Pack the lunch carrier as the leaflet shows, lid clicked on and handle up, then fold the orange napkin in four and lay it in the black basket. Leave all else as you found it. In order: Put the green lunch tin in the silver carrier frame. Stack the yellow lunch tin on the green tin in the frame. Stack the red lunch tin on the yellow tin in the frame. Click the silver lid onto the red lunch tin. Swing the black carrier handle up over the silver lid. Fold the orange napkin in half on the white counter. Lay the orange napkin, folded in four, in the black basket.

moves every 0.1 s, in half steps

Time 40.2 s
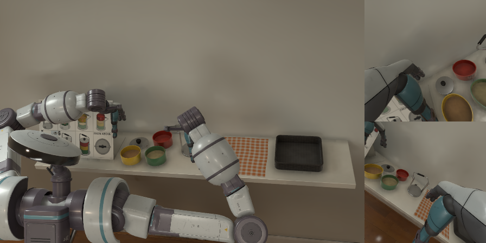C534 R481761578500600501514499599119t521486652i530630654m506630655e524780478 L388772646499600500485500401119t522514652i530370654m506370654e269738623

hold
B500499500
B500495500
B499490500
B499484500
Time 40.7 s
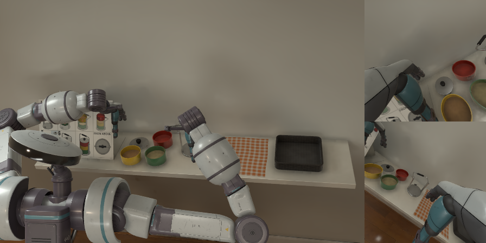C534 R483760578501600500514500599119t521486652i530630654m506630655e526780477 L389772646500600500485500401119t522514652i530370654m506370654e271738622

B498479499
B498475499
B498471499
B498468499
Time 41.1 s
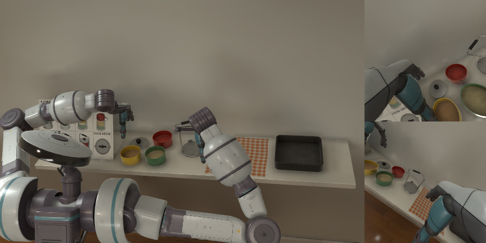C534 R493761575500600500514499599119t521486652i530630654m506630655e536780475 L400772644500600500485500401119t522514652i530370654m506370654e282738620

B497466499
B497464499
B497463499
B497462499
